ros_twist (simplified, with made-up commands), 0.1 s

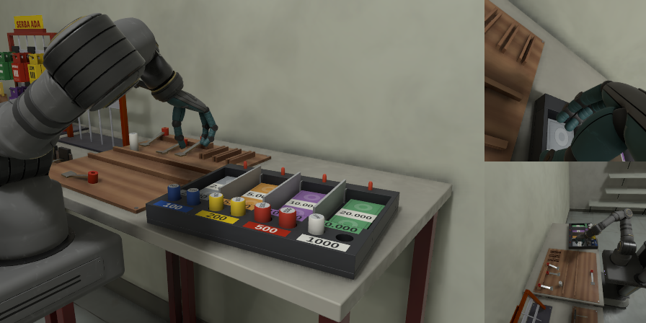R 403 -49 101, 0 -1 -100, 92 -39 0, 34, tips 12 16 105, 18 63 106, 3 63 105. Base. Camera -234 -670 324, 76 59 -29, 61 -79 -1

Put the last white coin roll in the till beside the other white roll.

twist: {linear: {x: 0.080, y: 0.230, z: -0.006}, angular: {x: 0.00, y: 0.00, z: 0.00}}
gripper: {position: 0.035}
thumb: {thumb_x: 0.000, thumb_y: 0.000, thumb_z: 0.000}
index: {index_x: 0.000, index_y: 0.000, index_z: 0.000}
middle: {middle_x: 0.000, middle_y: 0.000, middle_z: 0.000}
cmd_vel: {linear: {x: 0.000, y: 0.000}, angular: {z: 0.00}}
